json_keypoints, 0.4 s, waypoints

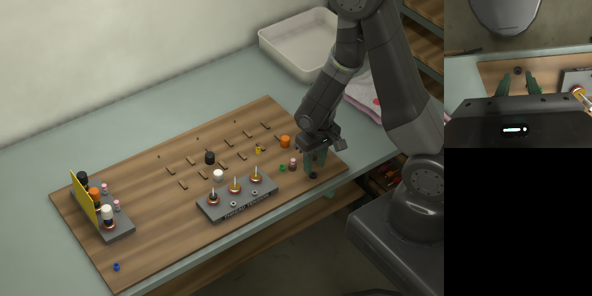R 354 71 833, 0 0 -100, -1 100 0, 33. Base. Camera -524 936 2091, 59 -39 -70, -55 -83 0
{"arm": {"points": [354.6, 71.2, 953.1, 354.4, 44.6, 833.1, 354.1, 97.5, 833.0]}, "base": [0.0, 0.0, 0.000]}

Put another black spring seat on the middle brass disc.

{"arm": {"points": [353.7, 71.3, 925.4, 353.5, 44.3, 805.5, 353.3, 97.1, 805.3]}, "base": [0.0, -0.2, 0.000]}
